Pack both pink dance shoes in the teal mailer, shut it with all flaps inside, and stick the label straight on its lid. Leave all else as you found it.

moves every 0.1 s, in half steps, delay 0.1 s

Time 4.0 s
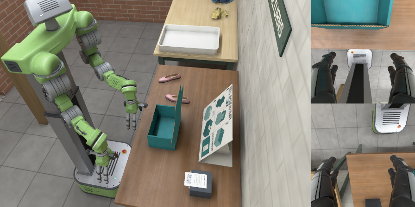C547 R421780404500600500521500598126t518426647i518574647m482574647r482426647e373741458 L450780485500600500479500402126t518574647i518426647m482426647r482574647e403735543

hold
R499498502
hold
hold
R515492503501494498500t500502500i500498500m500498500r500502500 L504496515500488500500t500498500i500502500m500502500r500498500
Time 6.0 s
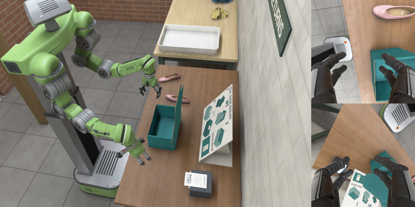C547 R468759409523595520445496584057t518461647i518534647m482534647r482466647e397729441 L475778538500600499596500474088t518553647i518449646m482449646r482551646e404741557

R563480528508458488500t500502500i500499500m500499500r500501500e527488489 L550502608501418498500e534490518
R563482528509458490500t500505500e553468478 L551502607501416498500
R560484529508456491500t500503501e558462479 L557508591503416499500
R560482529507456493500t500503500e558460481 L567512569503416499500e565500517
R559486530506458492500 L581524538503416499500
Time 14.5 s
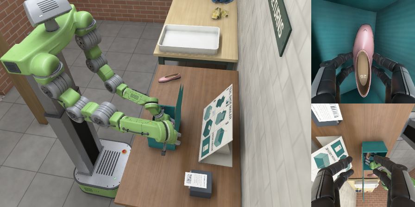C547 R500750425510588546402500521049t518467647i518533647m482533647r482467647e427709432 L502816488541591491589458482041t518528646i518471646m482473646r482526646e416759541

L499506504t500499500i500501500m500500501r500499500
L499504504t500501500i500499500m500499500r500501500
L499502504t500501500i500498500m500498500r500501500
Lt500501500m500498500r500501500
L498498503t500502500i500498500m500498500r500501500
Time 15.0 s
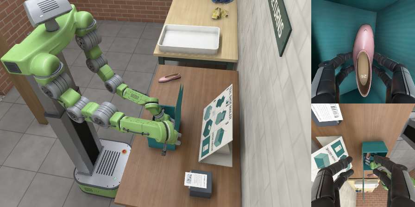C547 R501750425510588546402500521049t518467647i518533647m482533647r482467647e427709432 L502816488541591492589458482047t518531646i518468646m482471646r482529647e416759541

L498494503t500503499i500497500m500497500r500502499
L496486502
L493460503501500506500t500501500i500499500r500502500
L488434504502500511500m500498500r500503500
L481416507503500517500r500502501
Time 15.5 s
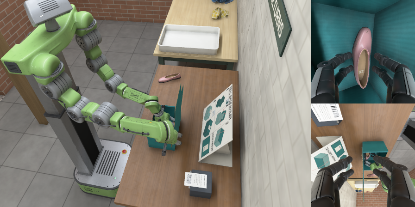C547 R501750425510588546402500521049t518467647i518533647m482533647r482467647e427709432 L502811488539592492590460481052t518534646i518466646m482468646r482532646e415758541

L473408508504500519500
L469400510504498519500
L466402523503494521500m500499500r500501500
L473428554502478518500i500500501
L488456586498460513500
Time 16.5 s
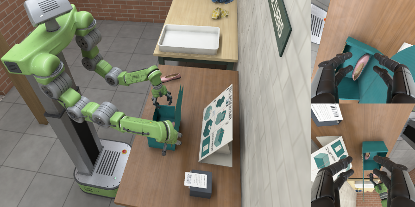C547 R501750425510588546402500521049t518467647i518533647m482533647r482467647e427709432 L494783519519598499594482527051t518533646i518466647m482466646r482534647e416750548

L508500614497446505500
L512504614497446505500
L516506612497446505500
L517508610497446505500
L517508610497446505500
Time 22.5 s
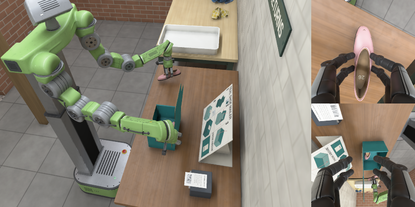C547 R501750425510588546402500521049t518467647i518533647m482533647r482467647e427709432 L503805612501600501487499599032t519522645i518474645m482473645r482526646e432751581

L477464388499552502500r500465484
L476466390499552502500
L476466390500552500500
L474464388500552500500
L474464388500552500500r500464483
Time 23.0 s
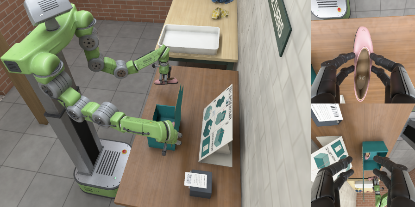C547 R501750425510588546402500521049t518467647i518533647m482533647r482467647e427709432 L497795584502600501532498595032t519522645i518474646m482473645r482526646e422753568

L476464390500552500500
L477466388500552500500
L481470386499552502500
L486476385499552502500
L490482385500552500500
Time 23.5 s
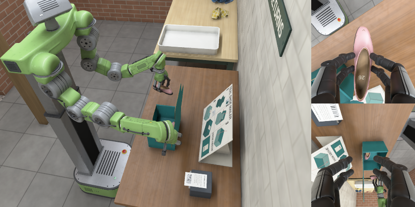C547 R501750425510588546402500521049t518467647i518533647m482533647r482467647e427709432 L491787554503600502571496570032t519522645i518474646m482473645r482526646e416750559

L493488385500552500500
L494488383498552499500
L496490384498552499500
L496492384498552499500
L499494384498552499500
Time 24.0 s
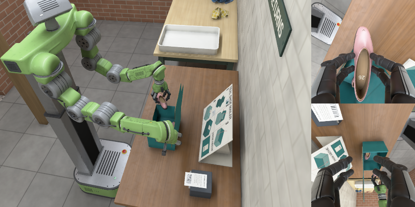C547 R501750425510588546402500521049t518467647i518533647m482533647r482467647e427709432 L490784524504600501595496530033t519522645i518474646m482473645r482526646e419746550

L499496384499550497500
L499498384499550497500
L498500392498548499500
L497500433498532499500
L497498476
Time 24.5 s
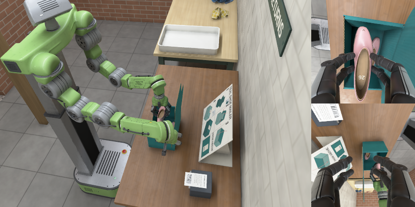C547 R501750425510588546402500521049t518467647i518533647m482533647r482467647e427709432 L490783494504600500599496485033t519522645i518474646m482473645r482526646e426742536

hold
hold
L499498504
hold
L500516500
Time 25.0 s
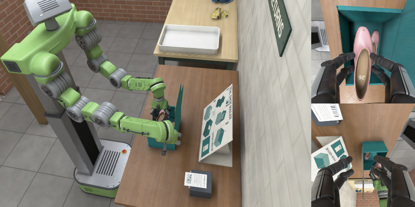C547 R501750425510588546402500521049t518467647i518533647m482533647r482467647e427709433 L490783491505600499598495480033t519522645i518474646m482473645r482526646e426742534

L500548500499500502500
L501572503501500503500
L502580504501500503500
L501576503501500503500
L499568502499500502500
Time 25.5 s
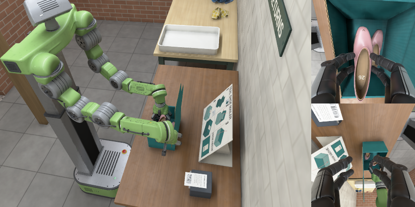C547 R501750425510588546402500521049t518467647i518533647m482533647r482467647e427709432 L491797490503600500598497480033t519522645i518474646m482473645r482526646e426747535

L499558502
L498552503
L498546503
L499544502
L499534502500500500500r500463482
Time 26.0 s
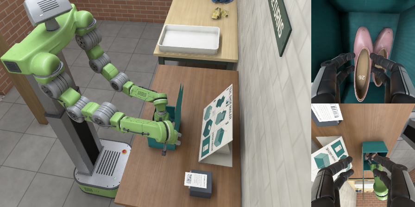C547 R501750425510588546402500521049t518467647i518533647m482533647r482467647e427709432 L491812490502600500598498480033t519522645i518474646m482473645r482526646e426751535

L497524505
Lt499481493r500464483
hold
L497520508
Lt500490497i500517496m500518495r500481494
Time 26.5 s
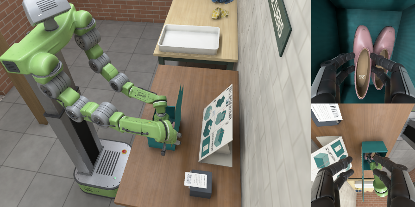C547 R500750425510588546402500521049t518467647i518533647m482533647r482467647e428709432 L491814489504600500598497480033t519522644i518473645m482473645r482526647e427751534

L497518508t501500500i500501500m500501500r500500501
Lt500501500i500499500m500499500r500501500
L497516508t500502500i500499500m500499500r500502500
L497514508t500504501m500500499r500503500
L496510507t500505501i500499500m500499500r500505501
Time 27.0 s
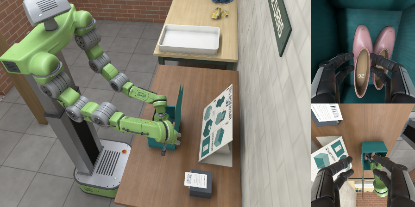C547 R500750425510588546402500521049t518467647i518533647m482533647r482467647e428709432 L491814490504600499598496480036t519522644i518470645m482470646r482526646e426751535

L496508507t500505501i500499500m500499499r500506501
L496506507t500504500i500499500r500507501
L496486507t500502500r500508502
L498454506t499500500i500501500m500501500r500508502
L501418503t500499500r500504501
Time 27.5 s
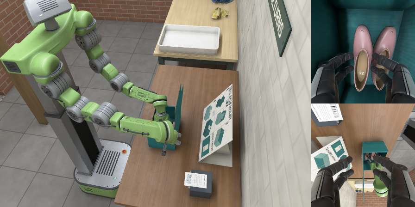C547 R501750425510588546402500521049t518467647i518533647m482533647r482467647e427709432 L491814490502600499598497479043t519528645i518469645m482469645r482530646e426751535

L498400503501500503500t500501501
L496392507t500503501i500499501m500499501r500499499
L498390518497500501500t500504501
L498400542493502496500r500499499
L500420575487502491500t500502501r500499500
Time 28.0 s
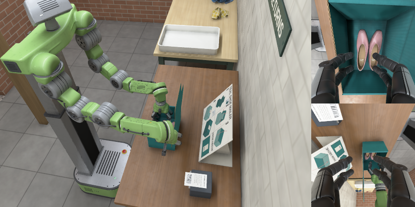C547 R501750425510588546402500521049t518467647i518533647m482533647r482467647e427709432 L491789491502600498598497480045t519530646i518469646m482468646r482533647e427744535

L499434598483502489500
L500442608479502488500
L501444609479502488500
L504444609481502489500
L512444604482502490500
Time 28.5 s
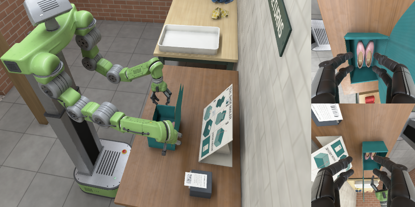C547 R501750425510588546402500521049t518467647i518533647m482533647r482467647e427709432 L492772514513597482596483479048t519532647i518468646m482468646r482532647e419745550

L523448602483504493500
L538452601482504498500
L553456596482504505500
L571466577484504513500
L590478549485502522500
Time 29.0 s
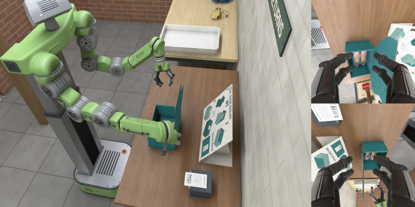C547 R501750425510588546402500521049t518467647i518533647m482533647r482467647e427709432 L500759539515592465595477480048t519532647i518468646m482468646r482532647e423739562

L596490521488502525500
L591498501490502525500
L583504488493500524500
L558504486495498518500
L524500492
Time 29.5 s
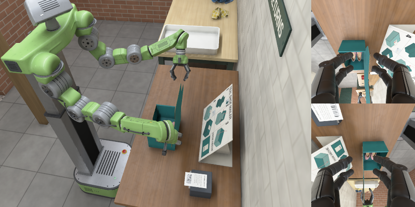C547 R501750425510588546402500521049t518467647i518533647m482533647r482467647e427709433 L523757545493589455598497479048t519532647i518468646m482468646r482532647e453721567

hold
L494498498
L494498498501500498500
hold
hold
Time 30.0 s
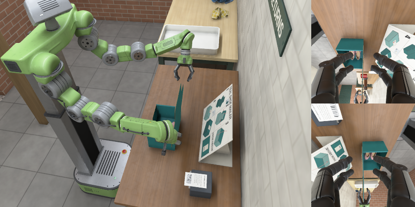C547 R500750425510588546402500521049t518467647i518533647m482533647r482467647e427709432 L526757544490588454598500480048t519532647i518468646m482468646r482532647e457718567

R504528512t500505500i500494500m500494500r500506500 L498518489t500494500i500505500m500505500r500494500
R508554524t500511500i500489500m500489500r500511500 L495536479t500489500i500511500m500511500r500488500
R507566529t500512500i500488500m500488500r500512500 L492544476t500488500i500512500m500512500r500488500
R507558526t500511500i500489500m500489500r500511500 L493536478i500511500m500511500r500489500
R505550525t500506498i500490497m500490497r500510497 L493532481t500493498i500509498m500509498r500490497
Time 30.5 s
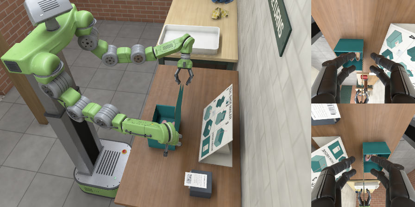C547 R503759429510588546402500521032t518476647i518524647m482524647r482476647e428715434 L526763540490588454598500479030t519523647i518476647m482476646r482523647e456722565

R502544523t500501500i500498500m500498500r500502500 L492530483t500498500i500501500m500501500r500498500
R500538522t500504499i500494498m500494498r500506498 L491530484t500497499i500504499m500504499r500496499
R501536520t500511497i500486495m500486495r500514495 L493528486t500492498i500513496m500512496r500487496
R500522514t500499500i500501500m500501500r500499500 L496516492t500499500i500501500m500501500r500498500
Rt500504499i500494498m500494498r500506498 L497504498t500494498i500508497m500508497r500492497
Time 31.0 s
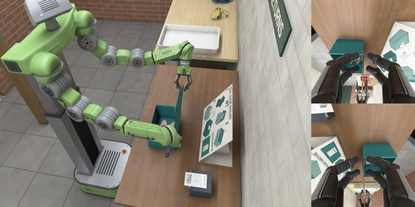C547 R504771435510588546402500521012t518485645i518513645m482513645r482487645e427723438 L525771536490588454598500479014t519515645i518486645m482485645r482514645e455728563

Rt500495503i500508504m500508504r500492504 Lt500504502i500493503m500494503r500508503
hold
hold
hold
R496498499t500499500i500501500m500501500r500499500
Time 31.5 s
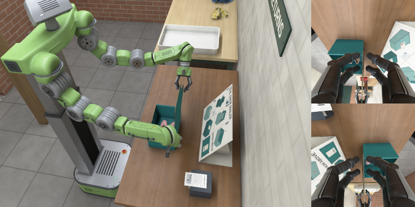C547 R504772435510588546402500521016t518484647i518516647m482516647r482484647e427724438 L525772535490588454598500480016t519516646i518484646m482484646r482516647e454729563

R493496500
hold
hold
R497500501
hold
Rt500506500i500495500m500495500r500505500 Lt500495500i500505500m500505500r500495500
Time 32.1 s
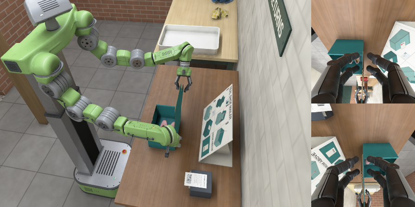C547 R504772435510588546402500521018t518483647i518517647m482517647r482483647e427724438 L525772535490588454598500480017t519516647i518483647m482484647r482517647e454729563

hold
Rt500506500i500495500m500494500r500505500 Lt500495500i500505500m500505500r500494500
Rt500506500i500494500m500494500r500506500 Lt500495500i500506500m500505500r500494500
Rt500506500i500494500m500494500r500506500 Lt500495500i500505500m500505500r500494500
Rt500506500i500494500m500494500r500506500 Lt500495500i500506500m500505500r500494500
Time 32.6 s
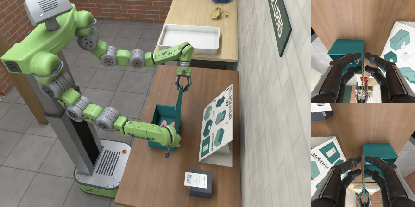C547 R504772435510588546402500521006t518490647i518512647m482511647r482488647e427724438 L525772535490588454598500480006t519511647i518489647m482489647r482511647e454729563

Rt500502499m500497499 Lt500495500i500505500m500505500r500495500
Rt500510495i500486493m500486493r500513493 Lt500492496i500513494m500513494r500487494
Rt500518489i500474484m500474484r500525485 Lt499483490i500525485m500525485r500475485
Rt500525484i500466476m500467477r500533477 L496500499t499477485i500535476m500534477r500466476
R492498502500508500500i500467478m500468479r500532479 L489498502500492500500i500533477m500532478r500467477
